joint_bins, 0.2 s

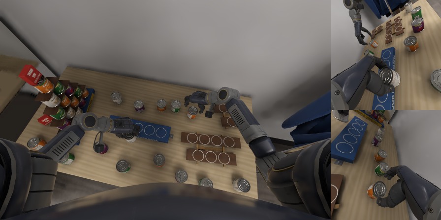R joints 60 28 -80 75 57 -56 -53, 473 -157 90, 0 0 -100, 56 83 0, 68, tips 15 6 124, 23 89 125, 6 88 125, -10 40 66, -21 39 60. L joints 97 44 -124 98 72 -53 -66, 317 178 104, 0 0 -100, -27 96 0, 49, tips 16 -15 124, 24 -79 126, 6 -80 125, -10 -42 56, -22 -42 51. Torso joints 690. Base. Head 0 63. Camera 96 0 811, 45 0 -89, 0 -100 0

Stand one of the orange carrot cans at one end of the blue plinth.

128 128 128 127 128 129 127 180 128 128 128 128 128 128 128 128 128 128 128 128 128 128 128 127 138 116 136 115 156 171 93 128 128 128 128 128 128 128 128 128 128 128 128 128 128 128 129 128 128 128 128 128
